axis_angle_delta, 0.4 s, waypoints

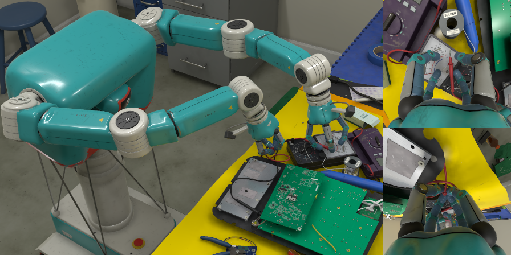R 614 100 42, 25 29 -92, -1 96 29, 8, tips 0 -15 121, 4 0 123, 0 6 121, -6 0 120. L 741 174 55, 35 -6 -93, 51 -83 24, 41, tips 0 27 123, 26 0 123, 0 -27 123, -27 0 123. Camera 1093 -871 1010, -47 61 -64, 82 57 -6

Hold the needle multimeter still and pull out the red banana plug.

right position: 0.1 0.0 -2.5; rotation: -0.40 -0.09 0.91 9.6; gripper: 0.0; thumb: 0.0 1.1 -0.6; index: -2.3 0.0 -1.8; middle: 0.0 -1.9 -1.3; ring: 1.6 0.0 -1.1
left position: 0.1 -0.1 -1.6; rotation: -0.81 0.58 0.04 0.9; gripper: 6.4; thumb: 0.0 0.1 0.0; index: 0.0 0.0 0.0; middle: 0.0 -2.3 0.4; ring: 0.0 0.0 0.0
